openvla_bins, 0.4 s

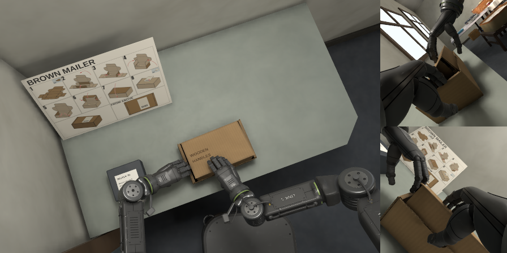R 87 150 1229, -22 -16 96, -50 -83 -26, 63, tips 13 5 105, 18 81 104, 3 81 105, -11 77 102, -23 73 92. L -30 164 1255, 39 -4 92, -80 47 36, 44, tips 13 -11 105, 18 -66 105, 4 -70 106, -10 -68 102, -23 -70 91. Base. Camera 2092, 1 -19 -98

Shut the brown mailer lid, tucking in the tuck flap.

129 133 139 128 128 128 183 128 128 128 128 125 129 128 125 128 128 129 128 128 131 127 128 128 128 128 128 128 93 128 128 128 128 127 129 127 130 128 128 128 128 128 128 128 128 128 128
